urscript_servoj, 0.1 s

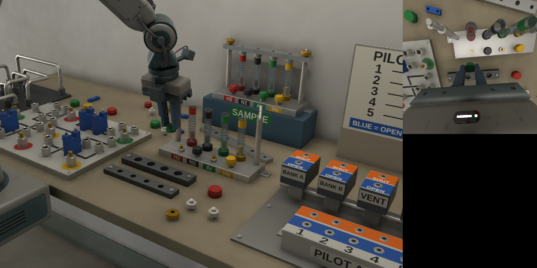R joints 25 17 -13 117 16 39 -48, 443 -246 958, 18 0 -98, 0 -100 0, 21. Torso joints 490. Base. Camera -357 -849 1369, 77 49 -40, 55 -83 3
servoj([0.4288, 0.2969, -0.2231, 2.0480, 0.2753, 0.6810, -0.8459])
rq_move(206)
set_torso([0.490])
set_base([0.000, 0.000, 0.0000])

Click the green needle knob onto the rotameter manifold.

servoj([0.5111, 0.3899, -0.2328, 1.9045, 0.3015, 0.7453, -0.9358])
rq_move(254)
set_base([0.000, 0.000, 0.0001])
